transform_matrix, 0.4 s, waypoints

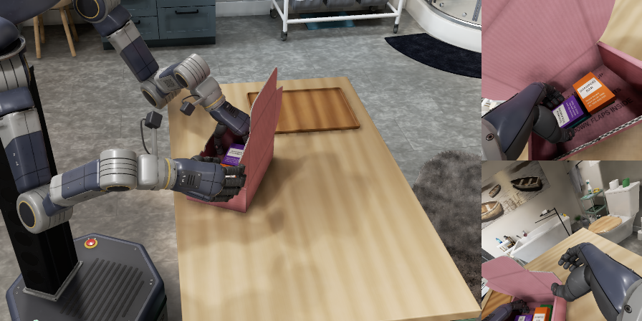R 582 -208 1060, 20 88 -42, 97 -22 0, 39, tips 15 20 124, 21 74 126, 4 74 125, -13 75 122, -28 77 109. L 522 35 905, 0 0 -100, -100 3 0, 62, tips 15 -9 124, 21 -85 126, 4 -86 125, -13 -86 122, -28 -87 110. Base. Camera 871 -1087 1783, -23 76 -61, 96 29 1
right matrix: 0.100 0.974 0.202 0.582 0.412 -0.225 0.883 -0.208 0.906 -0.005 -0.424 1.060; gripper: 0.039; thumb: 0.015 0.020 0.124; index: 0.021 0.074 0.126; middle: 0.004 0.074 0.125; ring: -0.013 0.075 0.122; little: -0.028 0.077 0.109
left matrix: -0.028 -1.000 0.003 0.522 -1.000 0.028 0.002 0.035 -0.002 -0.003 -1.000 0.905; gripper: 0.062; thumb: 0.015 -0.009 0.124; index: 0.021 -0.085 0.126; middle: 0.004 -0.086 0.125; ring: -0.013 -0.086 0.122; little: -0.028 -0.087 0.110
base: 0.000 0.000 0.000

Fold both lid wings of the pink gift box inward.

right matrix: 0.099 0.974 0.202 0.582 0.413 -0.225 0.883 -0.208 0.905 -0.004 -0.424 1.060; thumb: 0.015 0.019 0.124; index: 0.021 0.074 0.125; little: -0.028 0.076 0.109
left matrix: -0.018 -1.000 0.004 0.517 -0.999 0.018 -0.040 0.036 0.040 -0.005 -0.999 0.959; index: 0.021 -0.084 0.126; little: -0.028 -0.090 0.109
